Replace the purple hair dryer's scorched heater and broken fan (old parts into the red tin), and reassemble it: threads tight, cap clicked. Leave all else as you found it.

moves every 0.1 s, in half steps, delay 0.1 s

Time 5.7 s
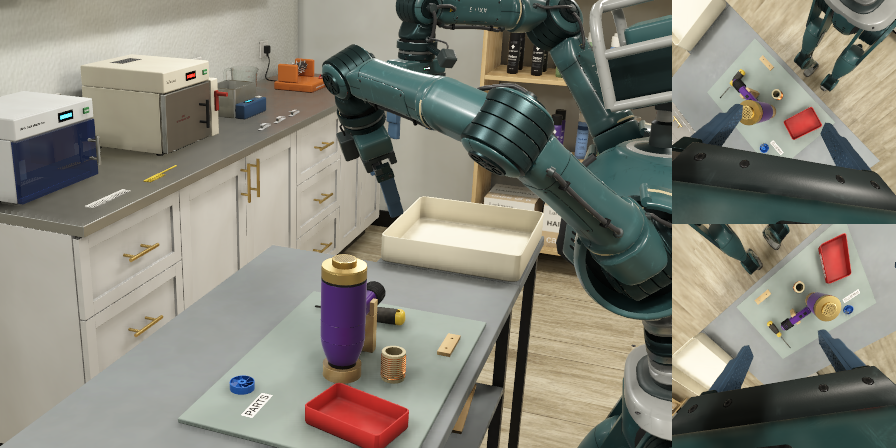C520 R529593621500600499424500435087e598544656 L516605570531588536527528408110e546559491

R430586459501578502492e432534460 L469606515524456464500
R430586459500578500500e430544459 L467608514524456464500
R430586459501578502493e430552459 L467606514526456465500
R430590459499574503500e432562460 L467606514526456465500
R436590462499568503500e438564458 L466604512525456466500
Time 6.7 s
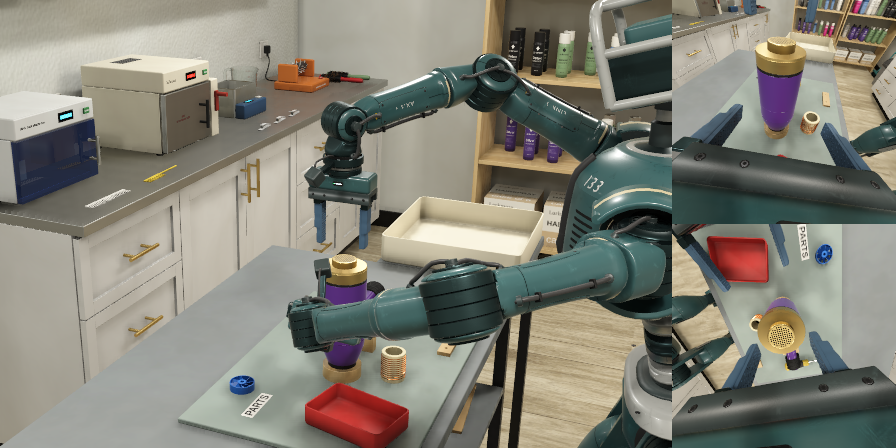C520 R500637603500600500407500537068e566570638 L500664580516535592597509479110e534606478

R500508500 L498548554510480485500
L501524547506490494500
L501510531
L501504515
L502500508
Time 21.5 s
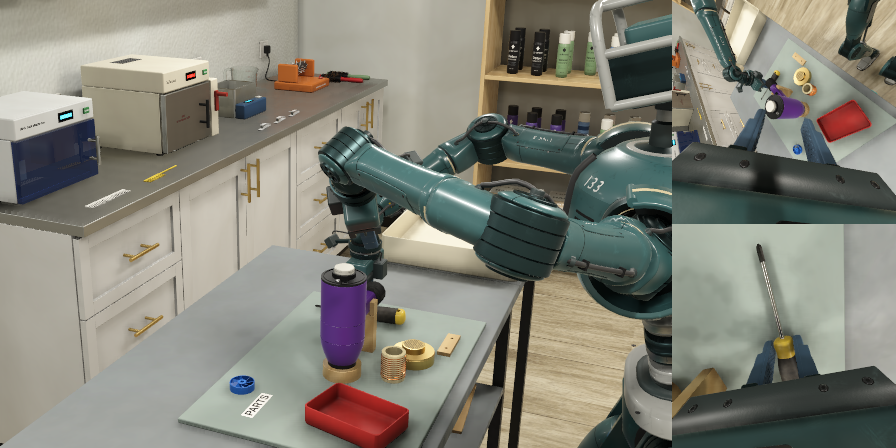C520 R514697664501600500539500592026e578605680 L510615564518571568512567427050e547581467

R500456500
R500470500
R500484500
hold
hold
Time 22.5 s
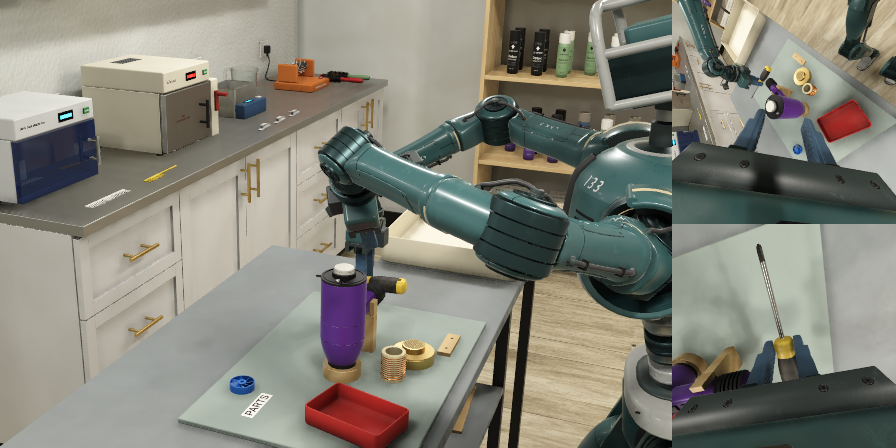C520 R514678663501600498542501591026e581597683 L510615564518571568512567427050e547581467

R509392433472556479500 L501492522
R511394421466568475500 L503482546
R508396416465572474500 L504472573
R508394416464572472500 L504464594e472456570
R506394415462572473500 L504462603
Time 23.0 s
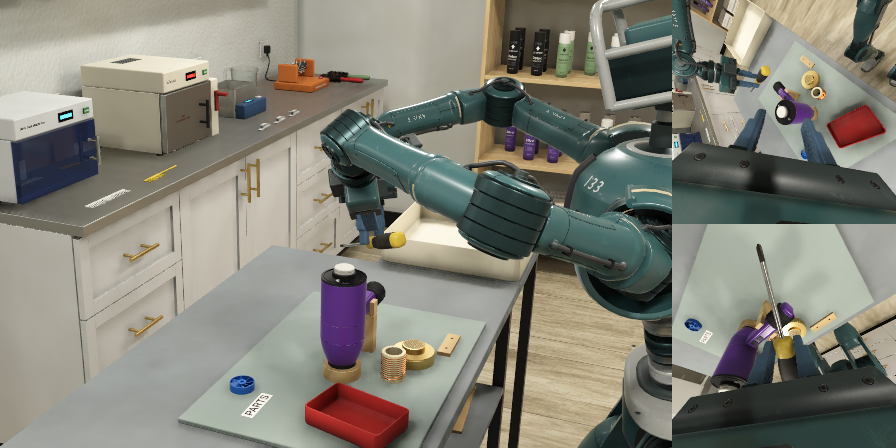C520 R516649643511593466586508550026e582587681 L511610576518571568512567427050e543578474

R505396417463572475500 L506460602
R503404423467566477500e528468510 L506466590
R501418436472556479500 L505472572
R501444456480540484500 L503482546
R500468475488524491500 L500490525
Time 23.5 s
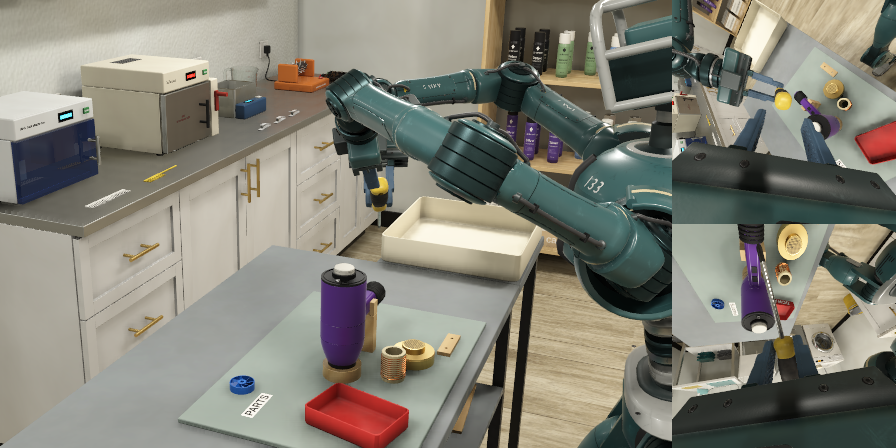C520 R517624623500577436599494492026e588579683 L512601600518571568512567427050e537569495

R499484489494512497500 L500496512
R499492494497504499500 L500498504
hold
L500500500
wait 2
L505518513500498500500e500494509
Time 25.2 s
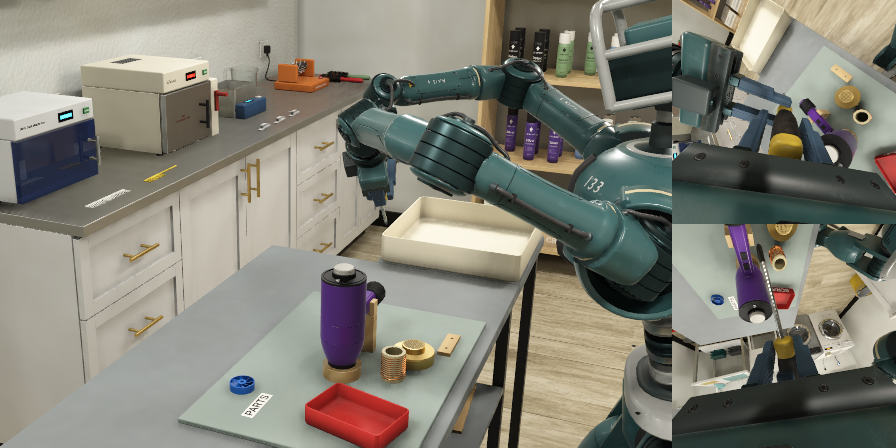C520 R517620621496574433598490484026e590578684 L516616617518571569514567427044e532571509

L500500500500500500460
L500500500500500500460
L500500500500500500460
hold
hold
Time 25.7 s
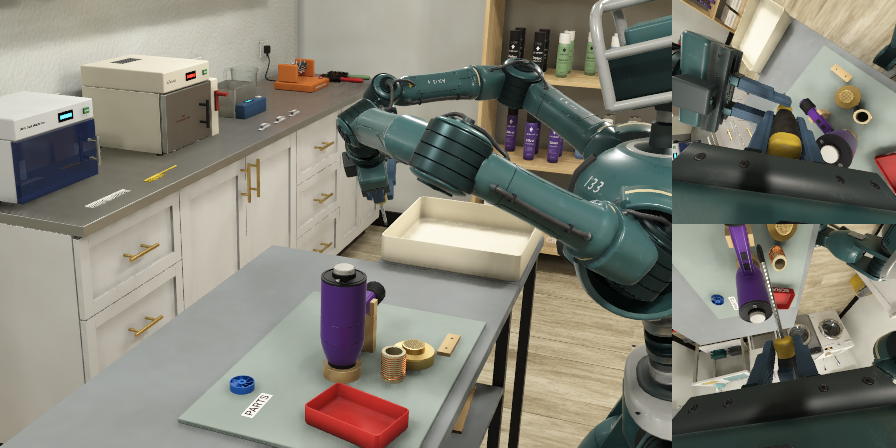C520 R517620621496574433598490484026e590578684 L516616617518571568514567427029e532571509

hold
hold
hold
R502500499500500500520
hold
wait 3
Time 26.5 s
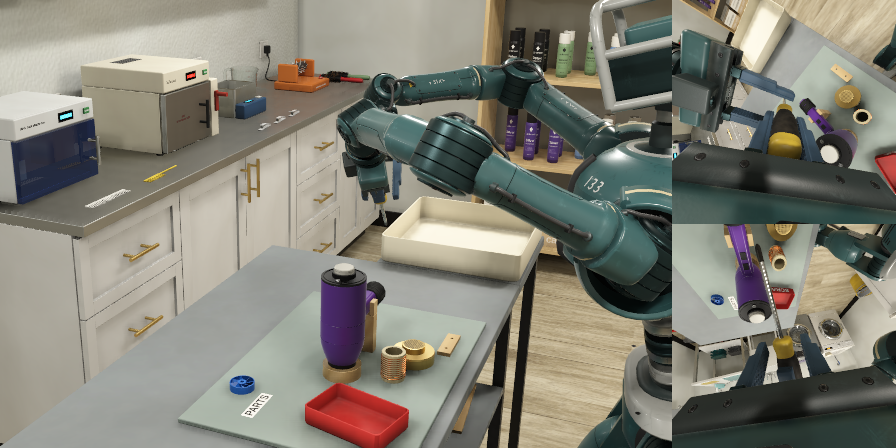C520 R517620621496574433598490484046e590578684 L516616617518571568514567427029e532571509

hold
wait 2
R499488510
R500468530
R504460541500494504500
R508466544505480513500
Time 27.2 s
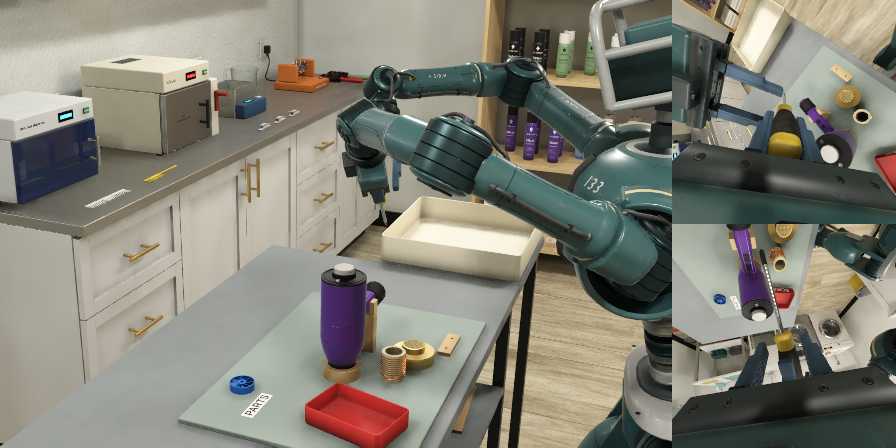C520 R517616625496574433598491485046e591577684 L516616617518571568514567427029e532571509

R510480543511462524500 L494494494495502503500
R510496540517444534500 L486486483487504505500
R513508536519432540500 L475478471474508512500
R513512536520428544500 L465470462463514516500e519462542
R512514539520426544500 L460466456455516518500e523460558
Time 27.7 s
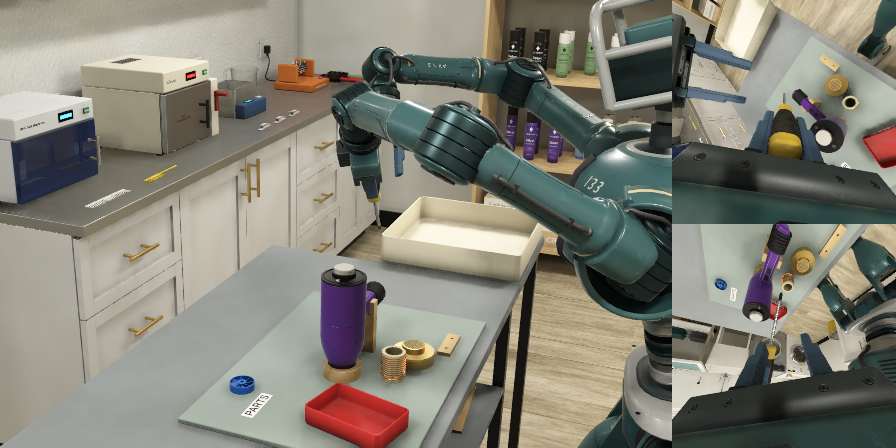C520 R520613636503582443593518532046e591578685 L512613612516581557506557418029e534567511

R512514539519424542500 L459468454452518520500e523466567
R511516537518422541500 L462474455452518520500e522476570
R511516537518420538500 L463482457452518520500e521484568
R512520539517420534500 L470494462458516519500e516492558
R512522539517418532500 L477508471467512514500e514498538
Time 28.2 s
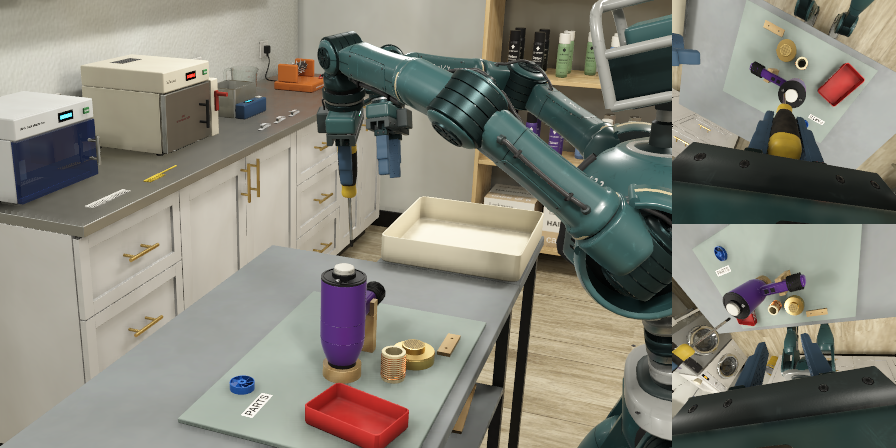C520 R524618646505592462536534587046e592579687 L502606600506599514484515402029e540560528

R512526539517416527503 L486518483478508510500
R512528539517414523500e507506508 L493520492
R512532539517414518500 L498516496
R511532537518414515500 L499510498500500500500
R512532539519414514500 L500506500
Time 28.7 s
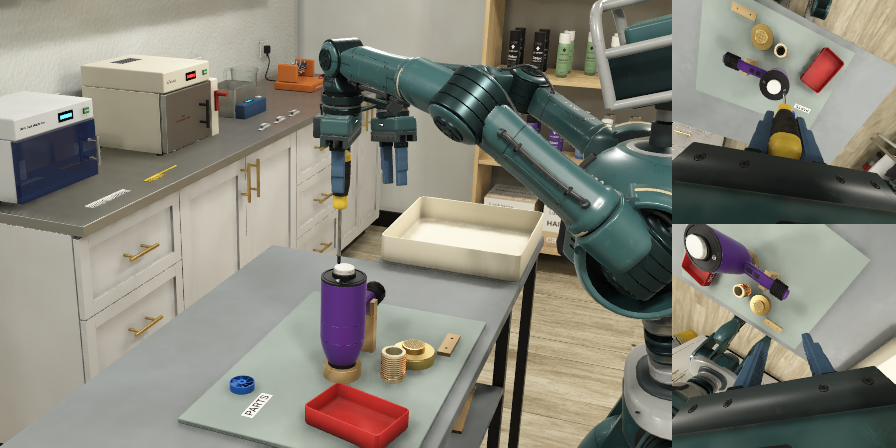C520 R527626657506598481455519587049e595582689 L499610597500600501478501402029e541560533

R510532540519414514500
R508528535516424512503
R505522525512442509500
R503514514508464507500e513500507
R503506505504484503500
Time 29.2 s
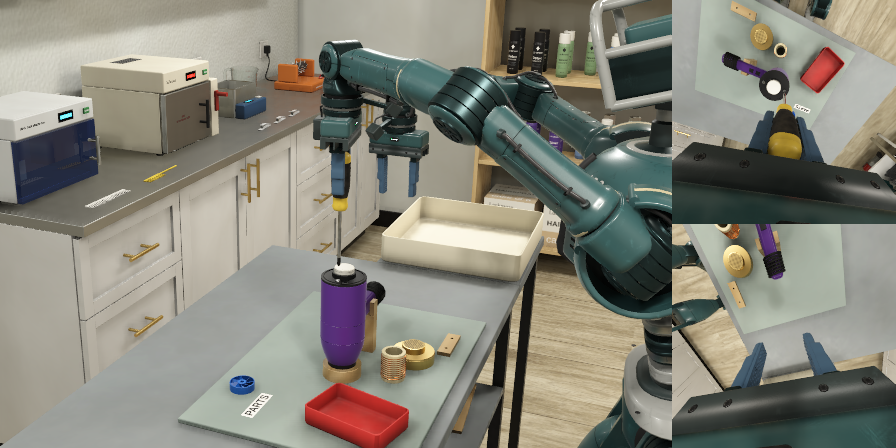C520 R529633666501600499409501541052e598586693 L499611597500600501478501402029e541560533

hold
hold
hold
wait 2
L500514500500514500500
L498528501500530500500
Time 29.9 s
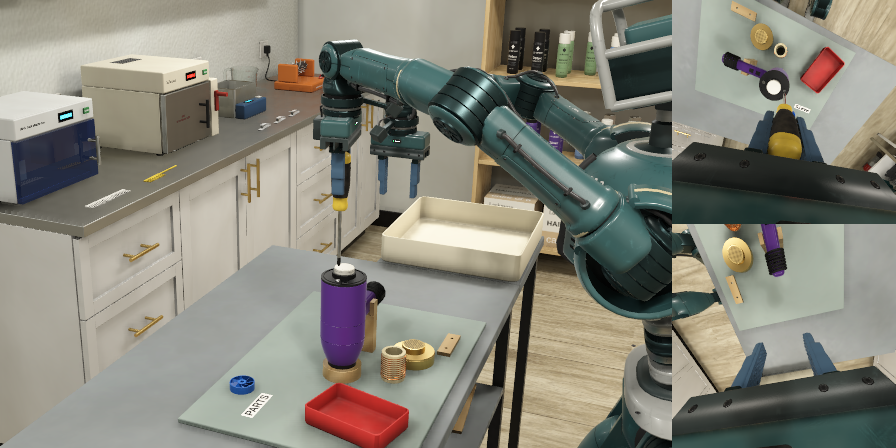C520 R530633666500600500407500537052e599586693 L499611597500600501477501403029e541560533

L496532502500534500500
L498528501498528501500
L500524500498516501500
L500518500500498500500
L500510500500454500500
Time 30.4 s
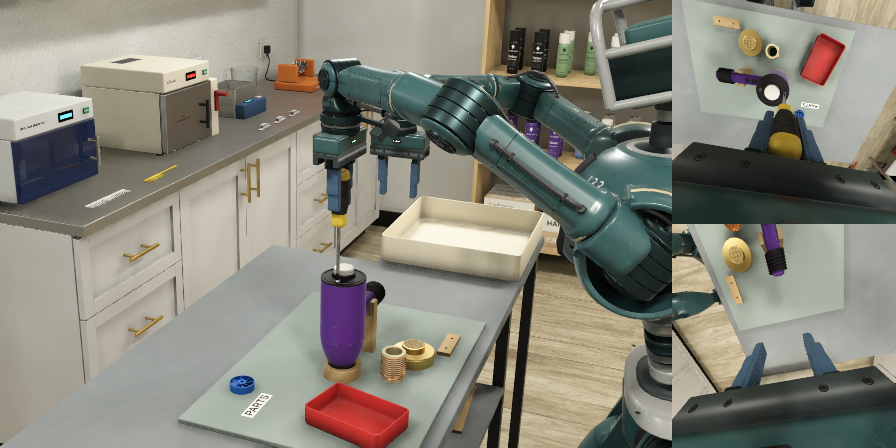C520 R530633666500600500407500537052e599586693 L499618597500600500456500410029e538563532

L498508501500412500500e513486507
L498508501502392499500e512488505
L500508500502386499500e504494503
L500508500500386500500e498500496
L500508500500388500500e499500498
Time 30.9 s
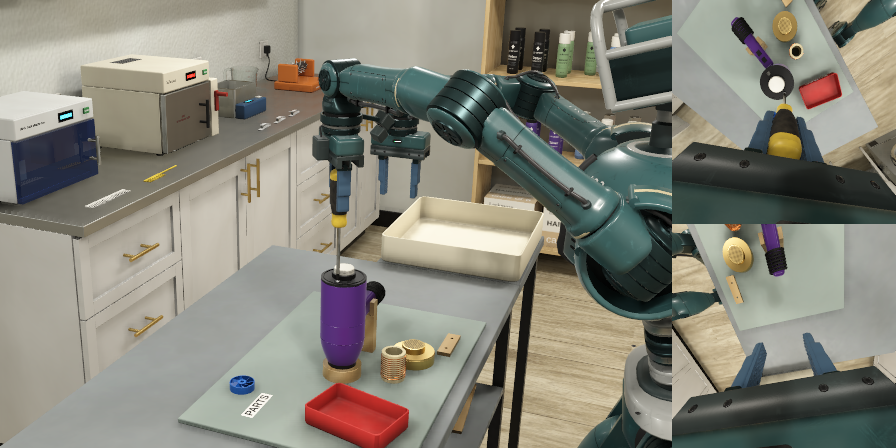C520 R530633666500600500407500537052e599586693 L499618597500600500539501408029e540561533

L500508500502388499500e498504496
L500508500502386499500e502500499
L500508500502386499500e499500498
R498500501 L501508502500388500500e497500499
L501508502502388499500e497502499
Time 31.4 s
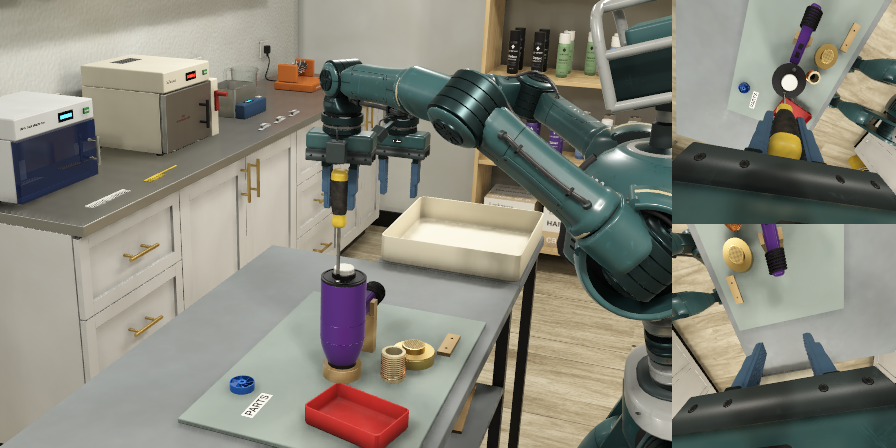C520 R530633666500600500407500537052e599586693 L499618596499600500599501488029e540561533

L501508502502386499500e497504499
L501508502502386499500e499502503
L499508503502388499500e499500503
L499508503502388499500e499500503
L499508503502386499500e496504500
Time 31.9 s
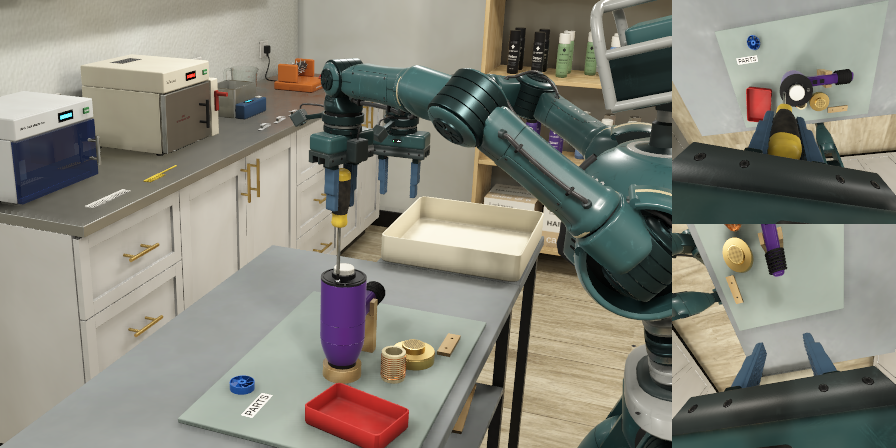C520 R530633666500600500407500537052e599586693 L499618597499600499560501580029e540560533

L499508503502386499500e498502501
L499508503502388499500e497504499
L499508503500388500500e499502503
L499508503502386499500e498502501
L499508503503386501500e497502499
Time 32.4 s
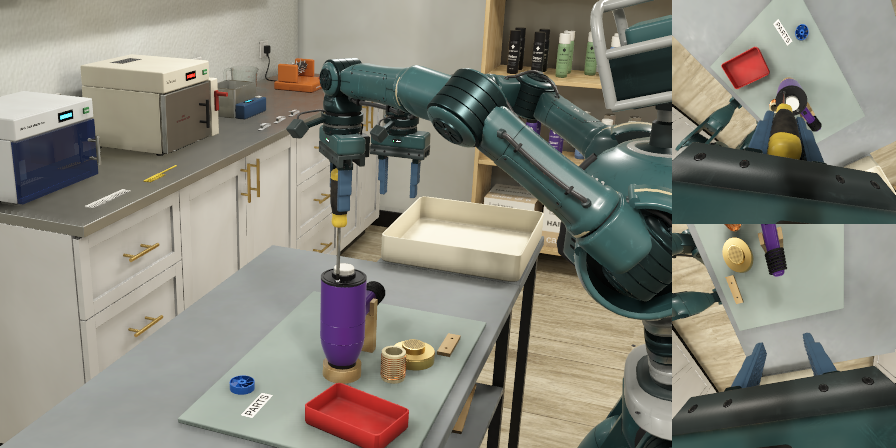C520 R530633666500600500407500537052e599586693 L499618597500600499460501592029e540561534

L499508503502386499500e497504499
L499508503502388499500e495506498
L499508503500388500500e497502499
L498508501500386500500e505494504
L498508501502394499500e510490506
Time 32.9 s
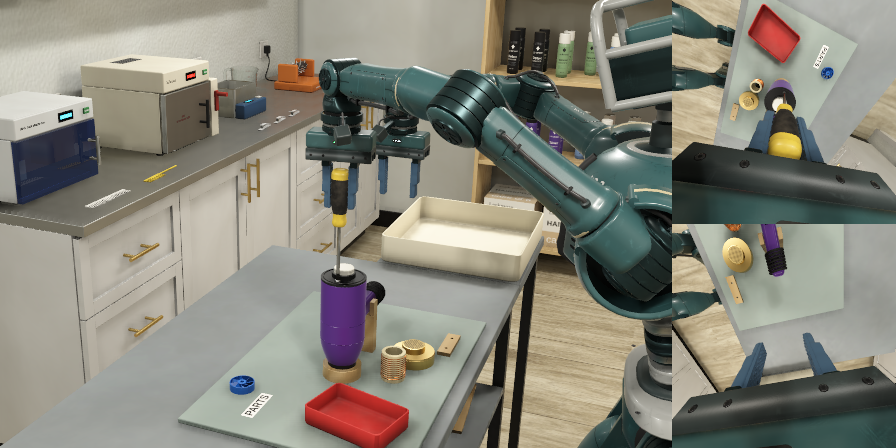C520 R530633666500600500407500537052e599586693 L499618597500600499401500511029e540561534

L498508501502434499500
L498508501500476500500
hold
hold
L498500501500504500500
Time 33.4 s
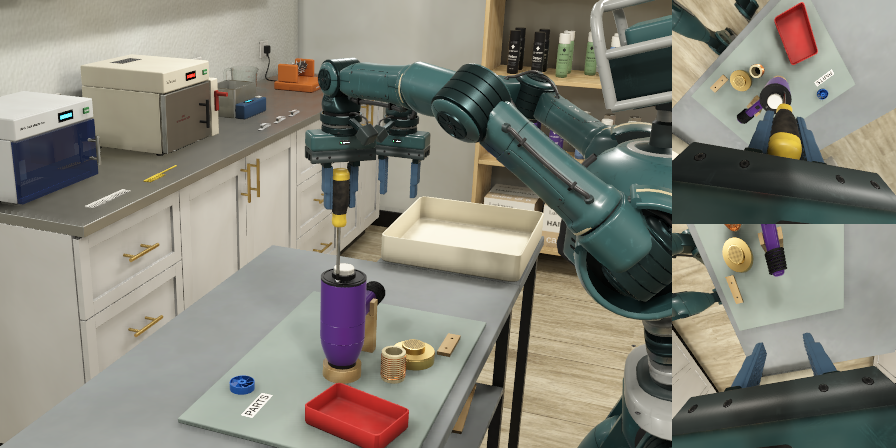C520 R530633666500600500407500537052e599586693 L499618597501600499404500472029e542559535

L501492502500518500500
L501490502500554500500
L500492500500592500500
L501496497500608500500
L502498499500612500500
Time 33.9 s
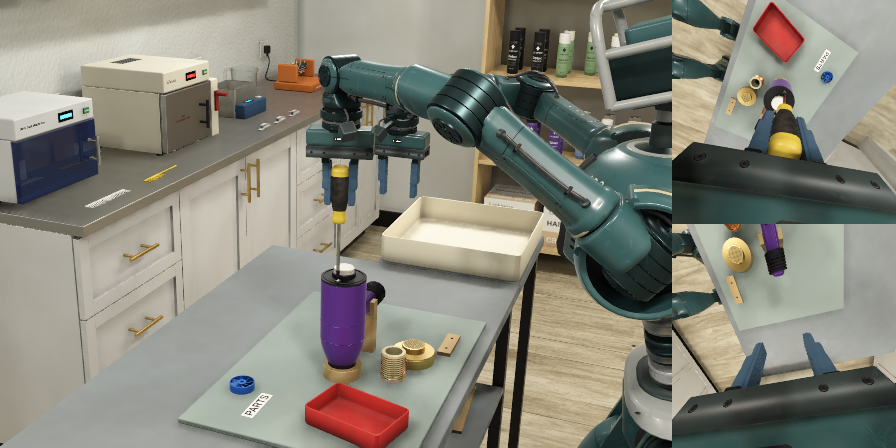C520 R530633666500600500407500537052e599586693 L499616597500600499402500521029e540561535

L502500499500612500500
L500500500500612500500
L500500500500612500500e490512494
L499500498500612500500
L499500498500612500500
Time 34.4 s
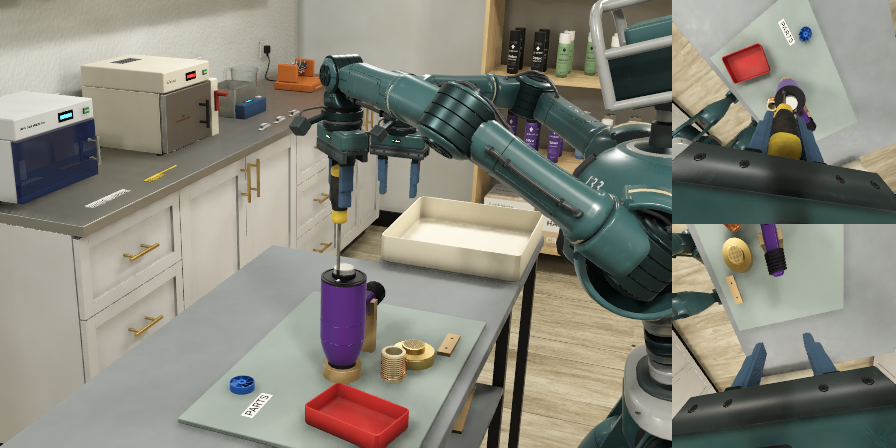C520 R529633666500600500407500537052e599586693 L499616597500600500471500596029e537565532

L500500500500612500500
L500500500500614500500
L500500500500614500500
L500500500500612500500e494510497
L500500500500612500500
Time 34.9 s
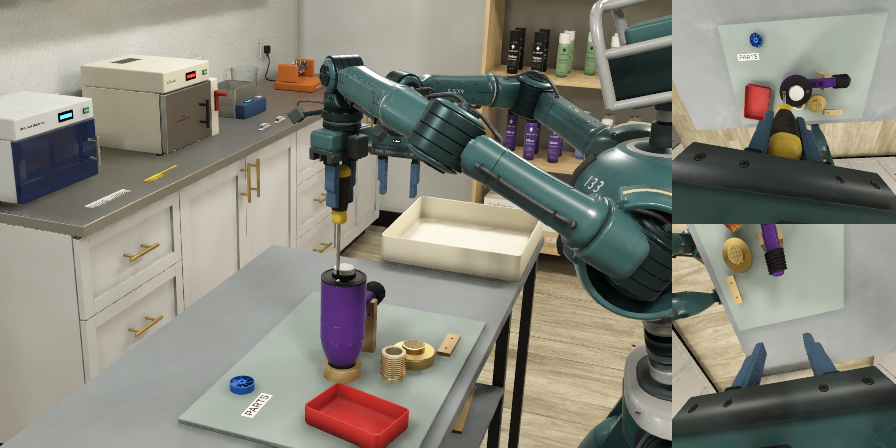C520 R529633666500600500407500537052e599586693 L499616597499600500570500571029e534569530

L500500500500612500500
L500500500500612500500
L499500498500614500500
L500500500500614500500
L500500500500612500500e496508502
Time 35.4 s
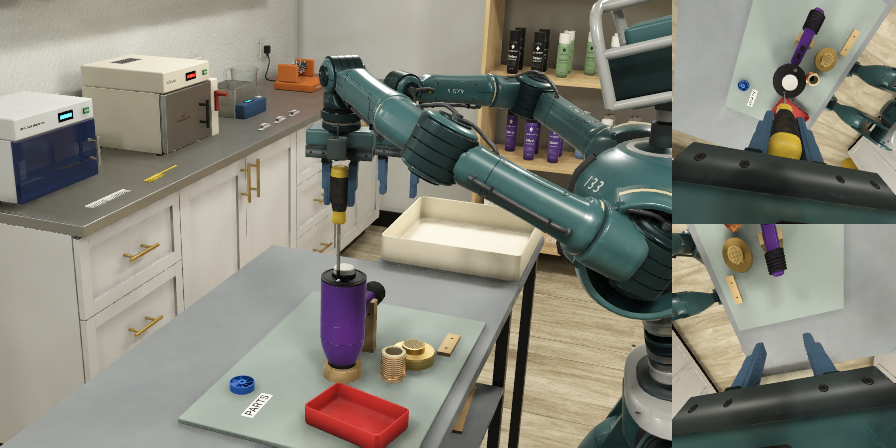C520 R529633666500600500407500537052e599586693 L499617597500600501596500473029e531573529

L498500501498612501500
L499498503498612501500
L500500500500604500500
L500504500500566500500
L499508498
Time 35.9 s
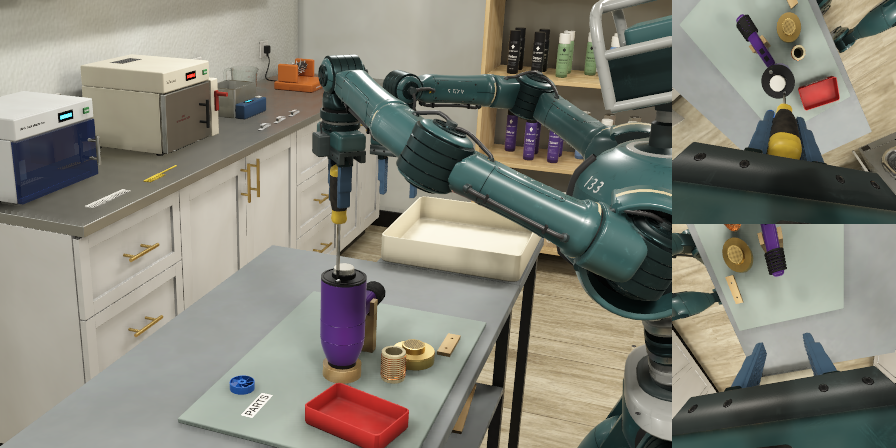C520 R529633666500600500407500537052e599586693 L499617597500600501530501405029e530576530

L500510500499500498500
L500512500500486500500
L500508500500448500500
L500508500500408500500
L500508500500388500500e505486497
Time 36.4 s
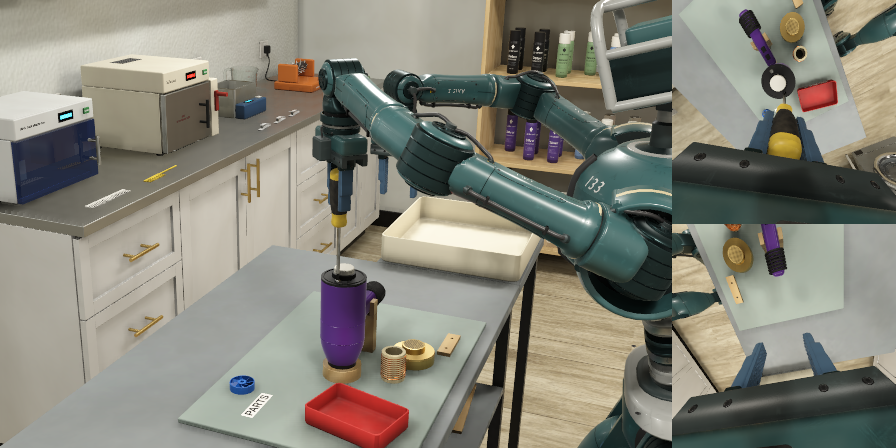C520 R530633666500600500407500537052e599586693 L499618597500600501551501414029e530577529

L500508500500386500500e507484496
L500508500500386500500e506486499
L500508500500384500500
L501508502500384500500
L501508502500386500500
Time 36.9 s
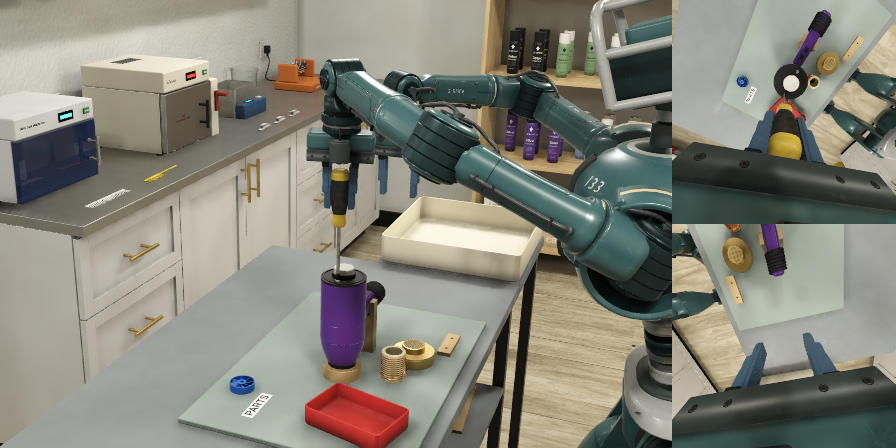C520 R530633666500600500407500537052e599586693 L499618597499600500600501503029e532573529

L501508502500386500500
L501508502502384499500
L501508502502384499500
L499508503500386500500e512484505
L499508503500386500500e511482508
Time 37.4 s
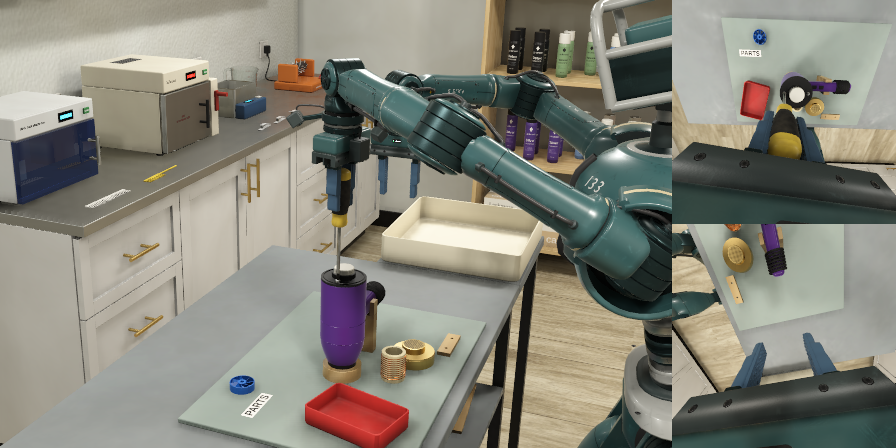C520 R530633666500600500407500537052e599586693 L499618597499600500545501589029e533569530

L499508503502384499500e510484506
L499508503502384499500
L499508503500386500500
L499508503500386500500
L499508503500386500500
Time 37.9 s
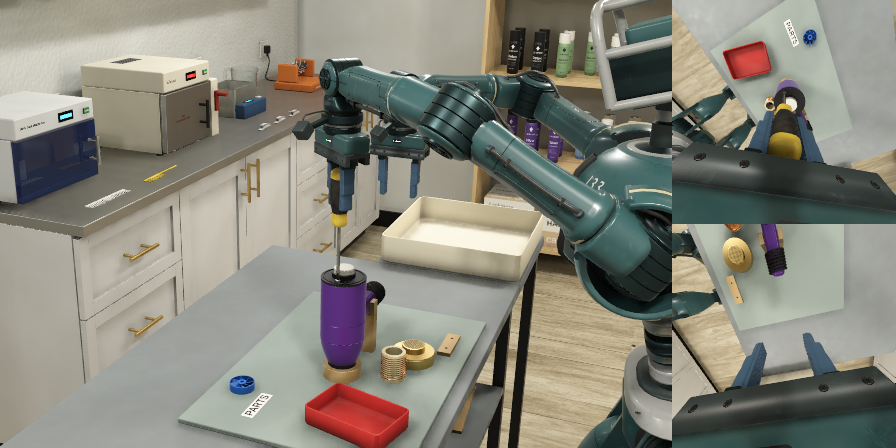C520 R530633666500600500407500537052e599586693 L499618597500600499444501583029e537565532

L499508503502384499500
L498508501502384499500
L499508503500386500500e517482511
L499508503500394500500e518482513
L499508503500432500500
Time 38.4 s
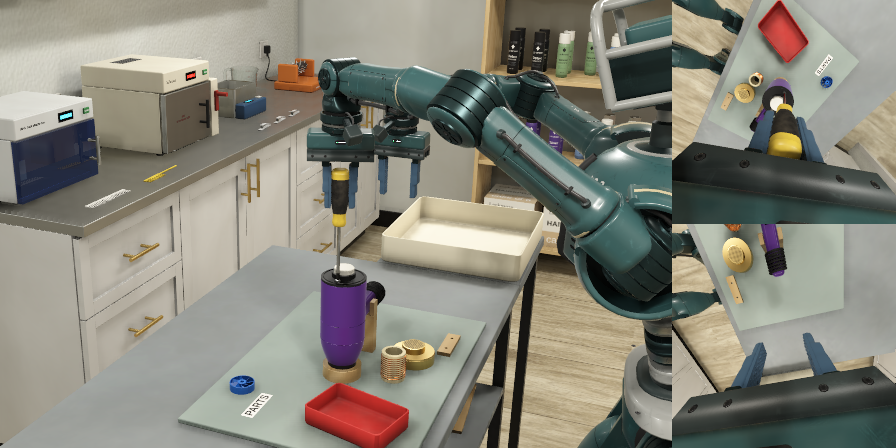C520 R530633666500600500407500537052e599586693 L499618597500600499400500491029e540561534

hold
L498508501502494499500
hold
hold
L499498503500506500500
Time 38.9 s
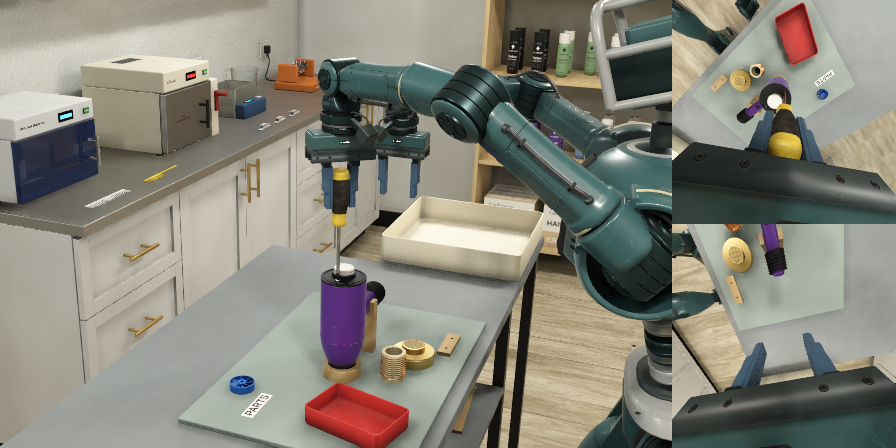C520 R530633666500600500407500537052e599586693 L499618597501600500404500471029e542559535

L501490502500518500500
L500490500500554500500
L501494497500592500500
L500498500500610500500
L500498500500612500500
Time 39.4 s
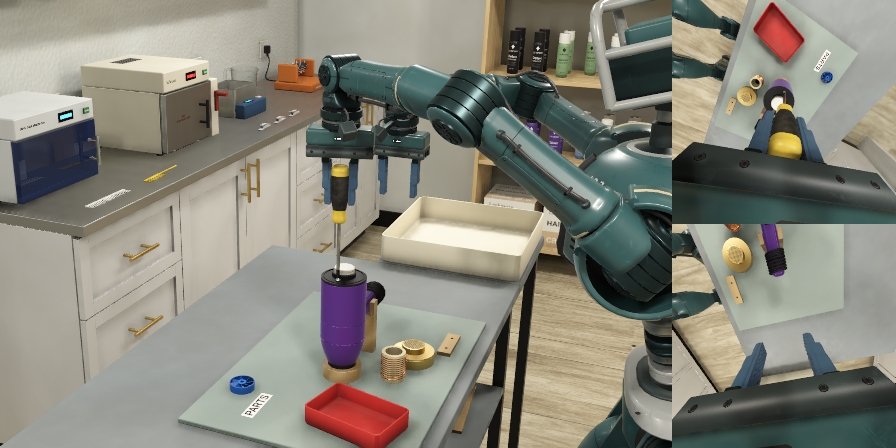C520 R530633666500600500407500537052e599586693 L499616597500600499402500521029e540561534

L502500499500612500500
L502500499500612500500
L500500500500612500500
L499500498500612500500e492510493
L499500498500612500500
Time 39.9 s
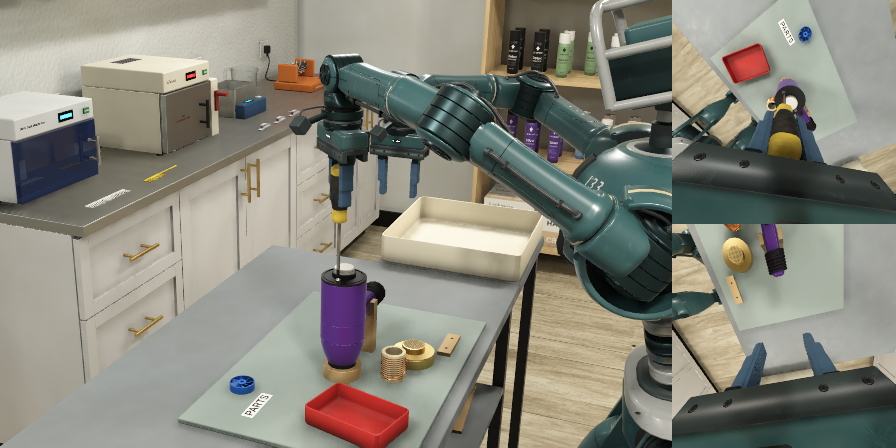C520 R529633666500600500407500537052e599586693 L499616597500600500471500596029e536565532

L500500500500612500500
L500500500500614500500
L500500500500614500500
L500500500500612500500
L500500500500612500500
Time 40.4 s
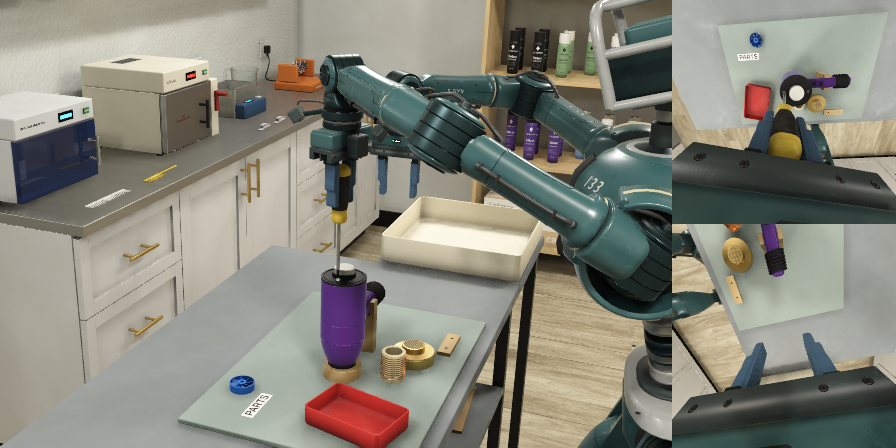C520 R529633666500600500407500537052e599586693 L499616597499600500570500571029e534569530

L500500500500612500500e495508498
L500500500500612500500
L500498500500614500500
L499500498500614500500
L497500499500612500500
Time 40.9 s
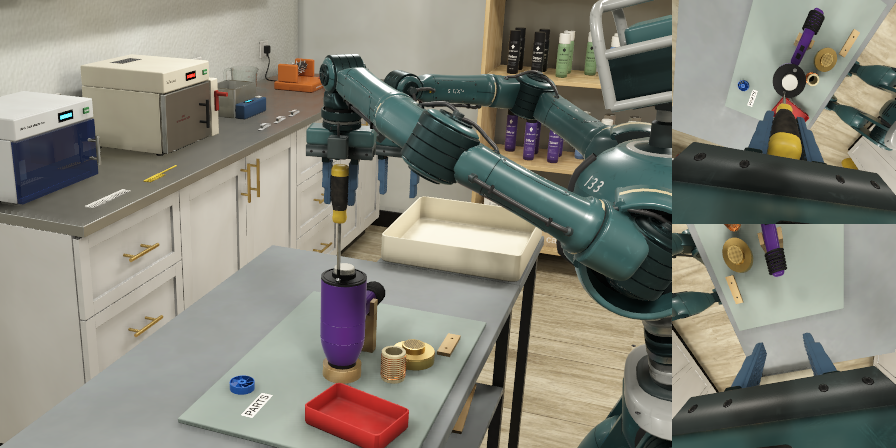C520 R530633666500600500407500537052e599586693 L499616597500600501596501473029e532573529

L498500501500612500500
L501500502498612501500
L501500502498604501500e497506504
L500504500500566500500
L500508500
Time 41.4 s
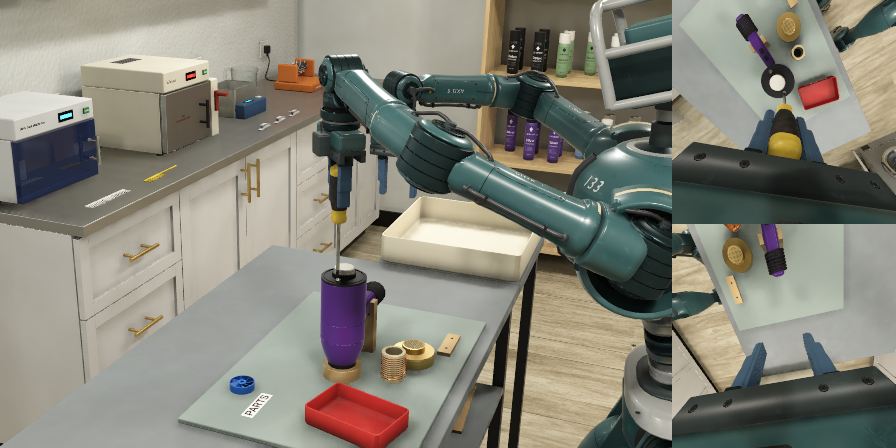C520 R529633666500600500407500537052e599586693 L499616597500600501530501405029e530576530

L500512500500500500500
L500510500500486500500
L500508500500448500500
L500508500500408500500
L500508500500388500500
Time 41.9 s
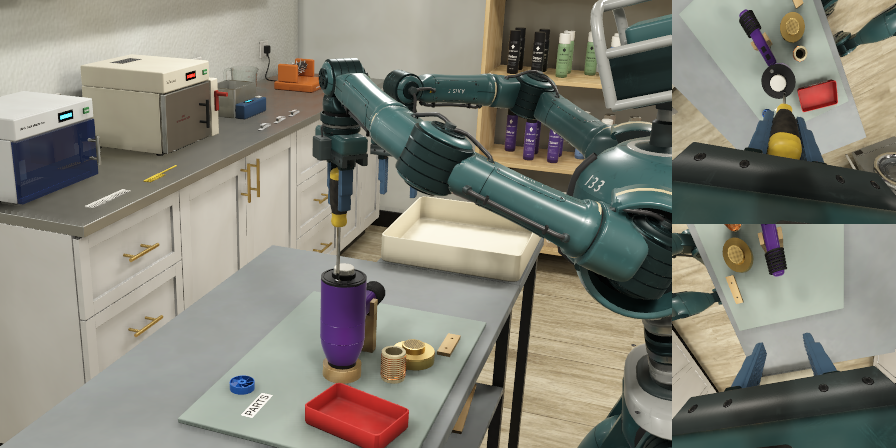C520 R530633666500600500407500537052e599586693 L499618597500600501551501414029e530577529

L500508500500384500500e506486499
L500508500500386500500e509484500
L500508500500386500500
L500508500502384499500
L500508500502384499500
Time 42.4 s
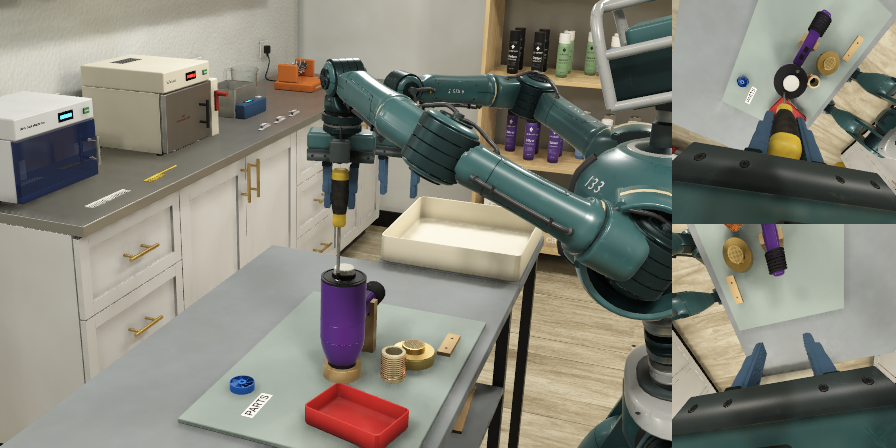C520 R530633666500600500407500537052e599586693 L499618597499600500600501503029e532573529

L501508502500386500500
L499508503499386498500
L499508503502384499500e509484504
L501508502502384499500e511482503
L502508504500386500500e510484506
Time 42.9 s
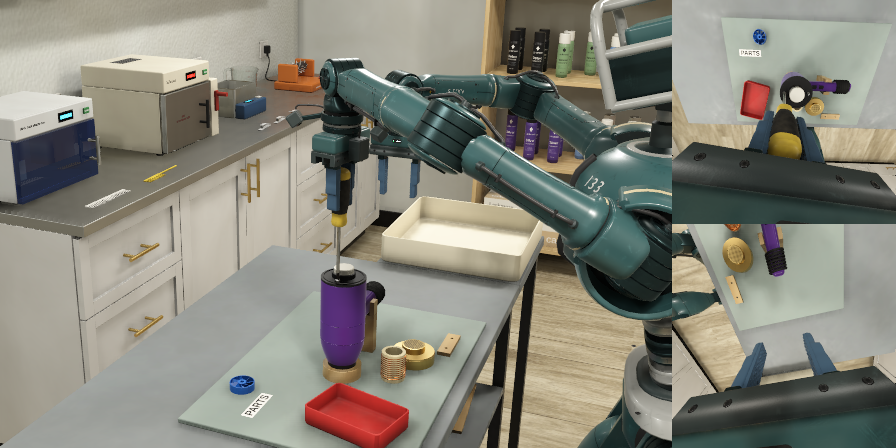C520 R530633666500600500407500537052e599586693 L499618596499600500545500589029e534569530

L500508504500386500500e508486507
L499508503500384500500e510486506
L499508503502384499500e510488506
L499508503502386499500e511488508
L499508503500386500500
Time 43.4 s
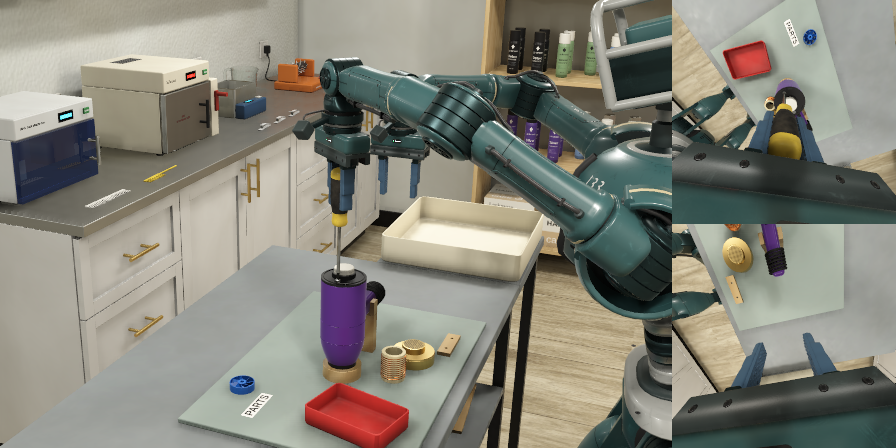C520 R530633666500600500407500537052e599586693 L499618597500600499443501582029e537565532

L499508503500384500500
L499508503500384500500
L498508501502386499500
L498506501502394499500
L498508501500432500500
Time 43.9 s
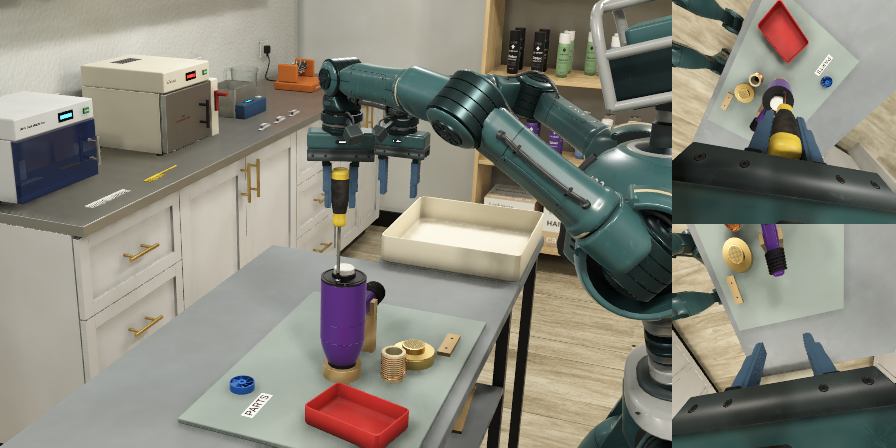C520 R530633666500600500407500537052e599586693 L499618597501600500400500491029e540561534

L499508503500474500500
hold
hold
L498498501500506500500
L500490500500518500500
